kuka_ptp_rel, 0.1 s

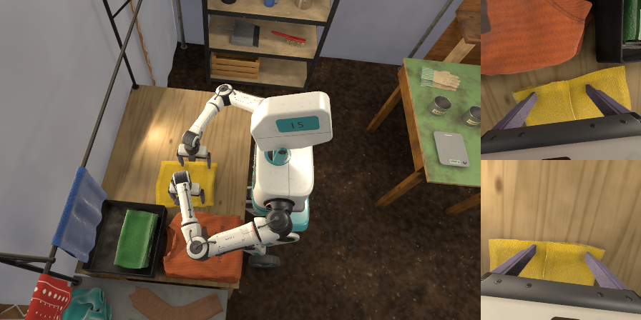R joints 66 35 -77 105 -107 95 159, 422 -136 818, -3 0 -100, -100 3 3, 125. L joints 73 21 -84 95 76 -91 -19, 432 54 818, -3 0 -100, 100 -2 -3, 126. Torso joints 341. Base. Camera 236 578 2304, -2 -46 -89, -100 -6 6

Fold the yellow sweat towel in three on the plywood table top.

R: PTP_REL {A1 0.39, A2 0.04, A3 0.45, A4 -0.13, A5 0.64, A6 0.42, A7 -0.23}
R: GRIP(122.4)
L: PTP_REL {A1 0.42, A2 -0.09, A3 0.36, A4 -0.06, A5 0.40, A6 -0.51, A7 -0.03}
L: GRIP(123.0)
